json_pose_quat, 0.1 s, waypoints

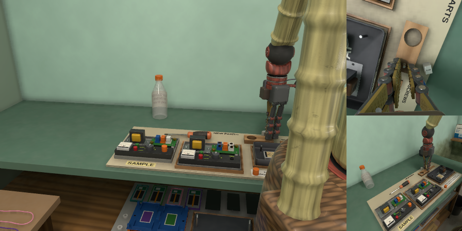R 581 -131 928, -1 0 -100, 100 -4 -1, 13. Base. Camera -277 392 1375, 91 -19 -37, -21 -98 -1
{"arm": {"position": [0.581, -0.131, 0.928], "rotation": [0.003, -0.721, -0.693, 0.002], "gripper": 0.013}, "base": [0.000, 0.000, 0.000]}

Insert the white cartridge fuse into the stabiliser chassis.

{"arm": {"position": [0.581, -0.132, 0.928], "rotation": [0.001, -0.719, -0.695, 0.001], "gripper": 0.006}, "base": [0.001, 0.000, 0.000]}
